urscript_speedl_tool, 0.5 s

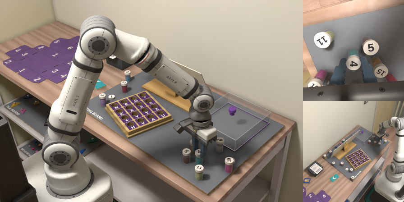R 115 927 989, -1 100 0, -61 0 79, 27. Base. Camera 996, -3 58 81, 100 5 0

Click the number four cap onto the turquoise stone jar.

speedl(in_tool([0.001, 0.000, 0.020, 0.00, 0.00, 0.00]), a=5)
rq_move(220)
set_base([0.000, 0.000, 0.000])
